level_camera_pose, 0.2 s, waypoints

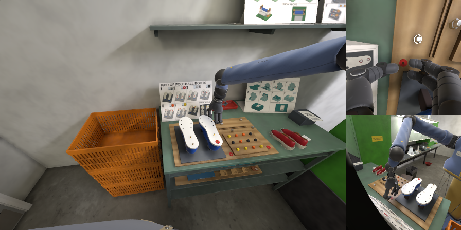R 299 599 655, 0 100 0, 22 0 -98, 21, tips 0 -23 159, 15 21 160, -15 20 160. Base. Camera 638, 0 64 77, 100 0 0
R575650414500600500522500402021t500500500i500500500m500500500 B500500500

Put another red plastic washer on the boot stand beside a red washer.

R575656414500600500521500402021t500501500 B500499500
